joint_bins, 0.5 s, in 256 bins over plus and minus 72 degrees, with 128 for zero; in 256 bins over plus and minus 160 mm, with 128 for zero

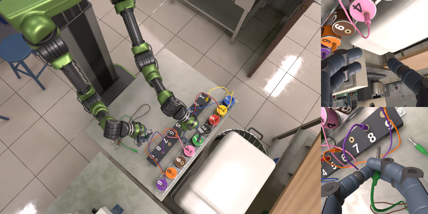R joints 11 24 111 49 -94 125, 641 -216 176, 35 15 -93, -44 -85 -30, 0, tips 0 -8 143, 12 -2 142, -12 13 147. L joints -25 51 63 -39 -63 -97, 837 -77 212, 56 -31 -77, 68 70 21, 36, tips 0 27 145, 12 -26 147, -12 -26 147. Torso joints 535. Base. Camera 855 -362 1369, -21 26 -94, 76 65 1

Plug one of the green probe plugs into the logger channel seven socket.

124 148 86 122 154 182 0 128 128 128 128 127 127 128 127 127 128 128 128 128 128 128 74 128 128 128 128 128 128 128 128 128 128 128 128 128
